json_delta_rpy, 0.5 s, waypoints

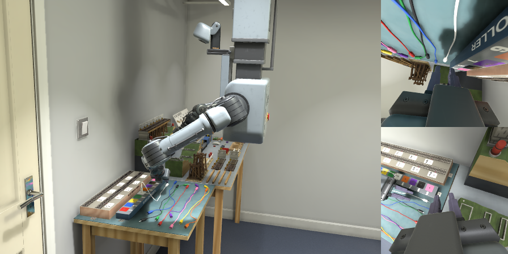R 471 -329 195, 56 33 -77, 50 -86 0, 22. L 438 -141 60, 3 -79 -61, 100 3 0, 22. Base. Camera -160 1652 735, 24 -95 -20, -97 -25 3

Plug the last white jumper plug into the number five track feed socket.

{"right": {"position": {"x": 0.1, "y": 0.5, "z": -0.1}}, "left": {"position": {"x": 1.3, "y": -22.1, "z": -7.2}, "rotation": {"roll": 0.0, "pitch": 0.0, "yaw": -0.4}, "grip": 0.18}, "base": {"forward": -0.1, "left": 0.2, "turn_left": 0.0}}
